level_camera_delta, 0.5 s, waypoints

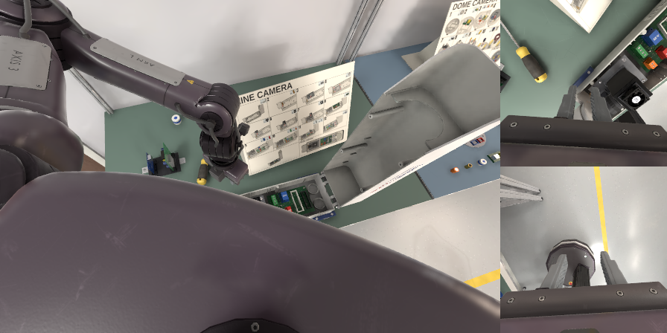R 525 555 -191, 0 100 0, 18 0 -98, 50. L -62 594 230, 0 100 0, 80 0 -60, 22. Base. Head 20 66. Camera 1609, 0 91 41, 100 0 0

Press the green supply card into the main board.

R500500500500500500500 L352500576500434500500 B500500500
